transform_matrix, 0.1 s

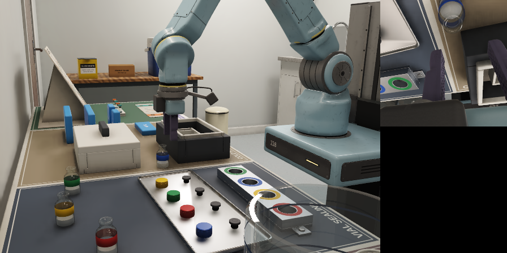R 526 54 83, 0 -1 -100, -1 -100 1, 44. Camera 778 871 308, -33 -91 -23, -94 34 1
matrix: 1.000 -0.008 -0.005 0.526 -0.008 -1.000 -0.009 0.054 -0.005 0.009 -1.000 0.083; gripper: 0.044

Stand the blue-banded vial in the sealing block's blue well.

matrix: 1.000 -0.009 -0.006 0.541 -0.009 -1.000 -0.009 0.059 -0.006 0.009 -1.000 0.060
